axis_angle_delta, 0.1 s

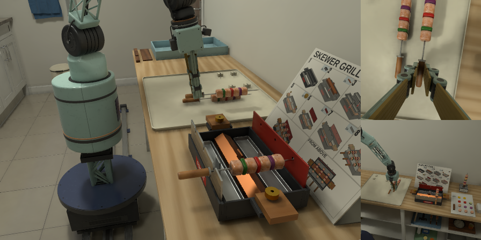R 443 -425 83, 15 0 -99, -3 -100 0, 15. Base. Camera 186 -1410 482, 17 88 -45, 98 -21 -3

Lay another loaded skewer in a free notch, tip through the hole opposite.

position: -0.3 -1.1 1.6; rotation: -0.27 -0.96 0.04 0.3; gripper: 1.0
base: 0.0 0.0 0.0
